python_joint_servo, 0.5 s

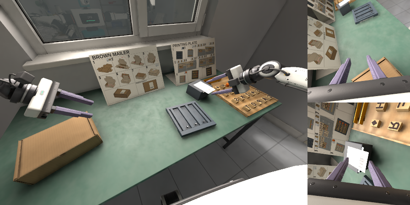R joints 104 87 -112 88 -70 41 -118, 555 -505 830, 66 22 -72, -68 -24 -70, 68. L joints 99 58 -101 95 -52 56 -72, 519 163 873, 14 -67 -73, -98 3 -21, 55. Torso joints 233. Base. Head -16 44. Camera 149 -22 1206, 69 -20 -69, -27 -96 0
right.servo_j([1.820, 1.512, -1.963, 1.538, -1.225, 0.708, -2.051])
right.gripper.move(0.068)
left.servo_j([1.724, 1.016, -1.764, 1.650, -0.904, 0.986, -1.258])
left.gripper.move(0.055)
torso.move(0.233)
base.move(0.000, 0.000, 0.000)
head.move(-0.277, 0.768)

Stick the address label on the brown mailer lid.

right.servo_j([1.806, 1.497, -1.965, 1.527, -1.216, 0.695, -2.054])
right.gripper.move(0.028)
left.servo_j([1.724, 1.016, -1.764, 1.649, -0.904, 0.986, -1.259])
head.move(-0.274, 0.768)
